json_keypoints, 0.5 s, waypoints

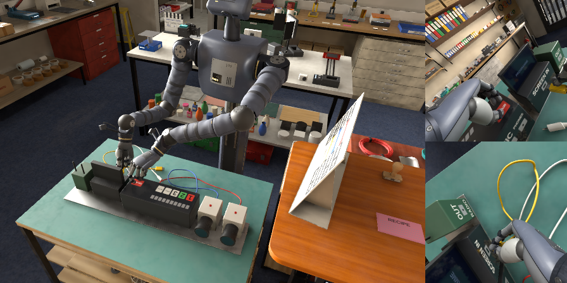R 575 -286 63, 81 41 -42, -30 -33 -90, 0, tips 12 48 121, 21 44 122, 5 67 130, -10 43 55, -22 42 50. L 617 -139 121, 33 -13 -94, -87 35 -35, 15, tips 15 -32 125, 24 -62 125, 6 -63 125, -10 -40 66, -21 -39 60. Base. Camera 1264 497 979, -72 -34 -60, -45 89 4
{"right": {"points": [477.5, -334.5, 114.0, 577.7, -282.4, 72.3, 571.7, -288.9, 54.4], "thumb": [11.7, 48.4, 120.8], "index": [21.3, 43.6, 121.8], "middle": [5.4, 66.9, 129.8], "ring": [-10.1, 43.0, 55.2], "little": [-22.2, 41.9, 50.1]}, "left": {"points": [578.3, -124.3, 233.0, 602.2, -133.4, 114.4, 632.8, -145.6, 126.8], "thumb": [14.9, -32.2, 124.7], "index": [23.6, -62.2, 125.2], "middle": [6.1, -62.7, 124.9], "ring": [-9.7, -40.2, 66.1], "little": [-21.4, -39.2, 59.9]}, "base": [0.0, 0.0, 0.000]}

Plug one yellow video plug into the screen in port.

{"right": {"points": [476.9, -332.3, 113.2, 578.3, -282.7, 71.3, 571.9, -288.8, 53.3], "thumb": [14.8, 55.3, 118.4], "index": [21.6, 45.9, 122.8], "middle": [6.4, 47.9, 121.8], "ring": [-10.2, 43.1, 55.1], "little": [-22.2, 41.9, 51.1]}, "left": {"points": [579.2, -124.0, 231.7, 602.3, -132.7, 112.8, 634.6, -145.6, 125.8], "thumb": [13.9, -30.1, 124.6], "index": [23.8, -61.8, 125.5], "middle": [6.1, -62.9, 125.0], "ring": [-9.8, -39.5, 66.1], "little": [-21.6, -38.9, 59.5]}, "base": [-0.1, 0.0, 0.000]}
